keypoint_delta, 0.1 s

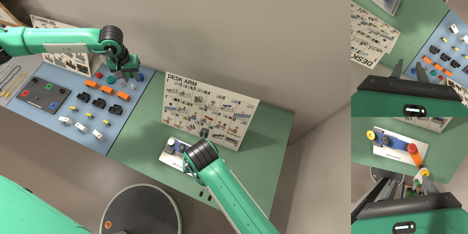R 9 718 124, 0 100 0, 100 0 0, 70. L -258 647 492, 0 100 0, -100 0 5, 37. Base. Camera 968, -10 90 42, 99 11 0

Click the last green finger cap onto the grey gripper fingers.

R456490508496499500505499500 L500500500 B500500500
